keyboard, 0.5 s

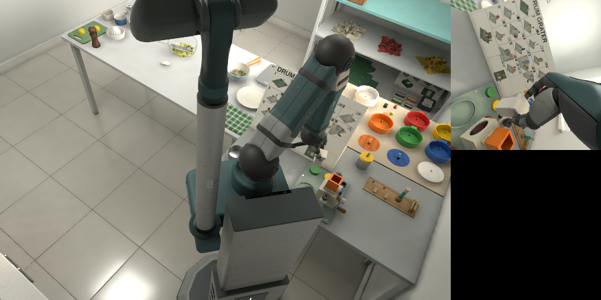R 464 1031 843, 39 91 -13, 34 -1 94, 25, tips 15 19 124, 15 73 125, 6 45 63. Base. Camera 2150, 6 78 63, 100 -7 0

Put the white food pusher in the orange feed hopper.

> d60 r4 s59 i1 e13 j2 x15 thumb 1 0 0
